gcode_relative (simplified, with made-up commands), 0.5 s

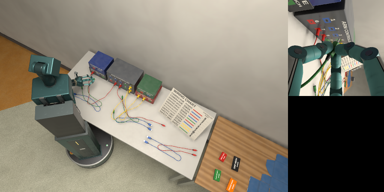R 348 -184 986, 21 -94 -25, -57 -33 75, 7, tips 0 -15 152, 6 3 149, -13 7 152. Base. Camera -630 -332 2449, 44 -17 -88, -21 -97 8

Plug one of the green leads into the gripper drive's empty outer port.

G91 G1 X18.9 Y-14.8 Z-62.9 A16.9 B-4.5 C10.1 S0.0
